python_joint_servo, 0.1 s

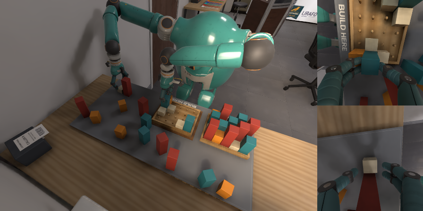R joints 81 107 -70 125 -86 69 41, 382 -387 828, 0 0 -100, -100 2 0, 54, tips 0 -36 145, 12 35 147, -12 35 147. L joints 131 30 -93 102 -75 71 100, 389 -75 872, -1 0 -100, 100 7 -1, 32, tips 0 25 145, 12 -24 147, -12 -25 146. Torso joints 396. Base. Camera 900 151 1406, -61 -31 -73, -48 88 2
right.servo_j([1.413, 1.868, -1.224, 2.189, -1.495, 1.200, 0.716])
right.gripper.move(0.054)
right.move_thumb(0.000, -0.036, 0.145)
right.move_index(0.012, 0.035, 0.147)
right.move_middle(-0.012, 0.035, 0.147)
left.servo_j([2.282, 0.523, -1.628, 1.785, -1.308, 1.245, 1.741])
left.gripper.move(0.032)
left.move_thumb(0.000, 0.025, 0.145)
left.move_index(0.012, -0.024, 0.147)
left.move_middle(-0.012, -0.025, 0.146)
torso.move(0.396)
base.move(0.000, 0.000, 0.000)

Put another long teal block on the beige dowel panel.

right.servo_j([1.398, 1.857, -1.231, 2.182, -1.512, 1.183, 0.718])
right.gripper.move(0.049)
right.move_thumb(0.000, -0.032, 0.146)
right.move_index(0.012, 0.031, 0.147)
right.move_middle(-0.012, 0.031, 0.147)
left.servo_j([2.282, 0.523, -1.627, 1.784, -1.306, 1.245, 1.740])
left.gripper.move(0.018)
left.move_thumb(0.000, 0.012, 0.141)
left.move_index(0.012, -0.013, 0.144)
left.move_middle(-0.012, -0.014, 0.143)
